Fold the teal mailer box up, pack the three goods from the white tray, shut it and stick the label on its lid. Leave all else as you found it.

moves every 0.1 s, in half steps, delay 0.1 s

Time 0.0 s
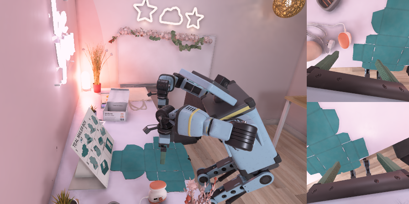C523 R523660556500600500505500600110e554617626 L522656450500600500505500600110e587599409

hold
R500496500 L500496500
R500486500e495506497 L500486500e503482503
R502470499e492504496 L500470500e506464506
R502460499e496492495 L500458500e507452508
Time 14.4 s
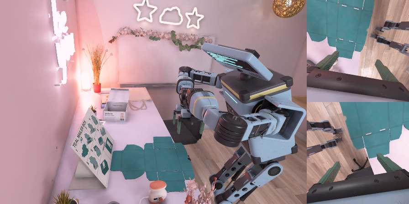C523 R562668546500600500400500494110e567603625 L561646483500600500600500506110e577594411

hold
hold
hold
hold
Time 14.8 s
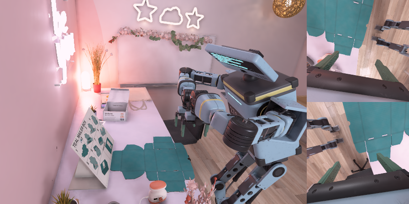C523 R563668542500600500400500492110e568603618 L563646479500600500600500508110e583594404

hold
hold
hold
hold
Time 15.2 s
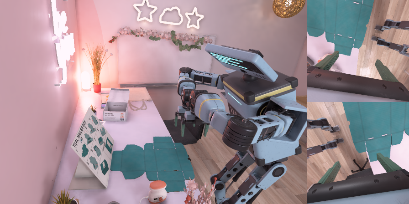C523 R563668542500600500400500492110e567603618 L563646479500600500600500508110e583594405

hold
hold
R507518489500500500484 L472530505
R514538477500500500464 L442560510500500500497
R517554469 L424582512
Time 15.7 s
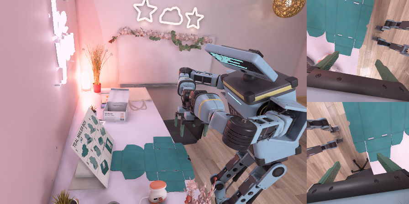C523 R564670541499600500400499493110e567604618 L561648480499600500600501508110e582595405

R519558467500500500460 L416590512500500500497
R520560464500500500460 L412596514e474546544
R520558464500500500460 L412594514e474544550
R521560466500500500460 L410594514e476546556
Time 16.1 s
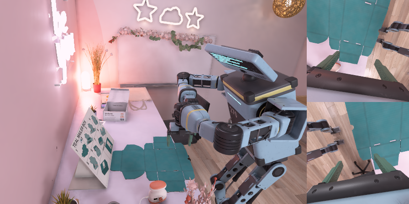C523 R568682534500600500400500492086e564612610 L544667483501600500600499508105e577605413

R521562466500500500460 L414596515501500502496
R517562467498500501460 L421600521
R514562470498500501460 L435604525
R511552475500500500471 L454592527
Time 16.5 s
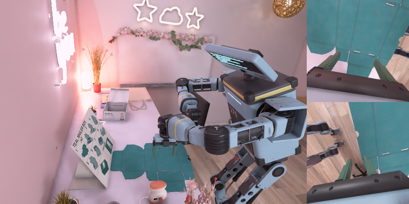C523 R572695527500600500400500492029e562621601 L525687486501600500600499508101e572616427

R509538482e498520475 L473570521
R506520492 L487538513
hold
R500500500
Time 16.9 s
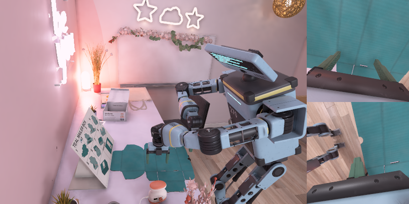C523 R574704523500600501400500492000e562626595 L519703491500600500600500508101e571626438

L500500500
R500506500 L500504500
R498530501 L497522499
R496554499 L494538500
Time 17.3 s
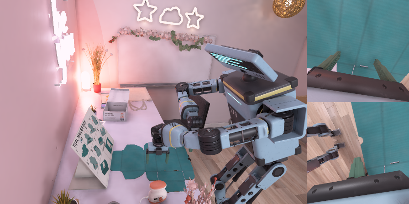C523 R574704523500600500400500492000e562627595 L519703491500600500600500508101e571626438

R492542501 L496538499e502514518
R487514500 L497524499e500506513
R487500498 L500516500e501506508
R487498498
